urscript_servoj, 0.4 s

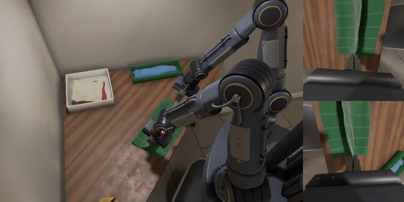R joints -31 31 -23 125 -28 17 -58, 412 -139 71, 25 5 -97, 97 5 25, 2. L joints -51 37 -46 125 24 17 -106, 408 132 75, 25 -6 -97, -96 8 -25, 2. Torso joints 461. Base. Camera 225 520 889, 28 -55 -78, -87 -50 4
servoj([-0.5451, 0.5393, -0.4033, 2.1793, -0.4833, 0.2972, -1.0078]) # right
rq_move(251) # right
servoj([-0.8854, 0.6508, -0.8056, 2.1879, 0.4183, 0.2980, -1.8542]) # left
rq_move(251) # left
set_torso([0.461])
set_base([0.000, 0.000, 0.0000])

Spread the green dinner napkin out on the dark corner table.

servoj([-0.6539, 0.6075, -0.5134, 2.2783, -0.5387, 0.1522, -0.9286]) # right
rq_move(247) # right
servoj([-0.8307, 0.6644, -0.7145, 2.2889, 0.4287, 0.1530, -1.8782]) # left
rq_move(247) # left
set_base([0.000, 0.000, 0.0001])
